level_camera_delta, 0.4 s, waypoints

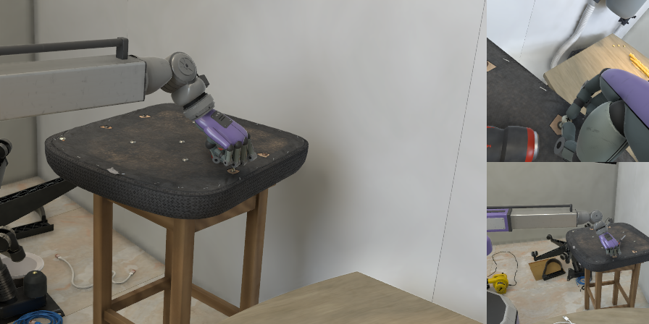R 16 576 1501, 8 98 17, 92 -1 -39, 0, tips 17 38 103, 20 57 102, 7 34 79, -8 30 73, -17 31 64. Camera 783, 2 35 94, 100 -7 0

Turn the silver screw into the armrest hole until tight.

R500502500485423501501t500494502i499505502m500500500r500500500l501500500
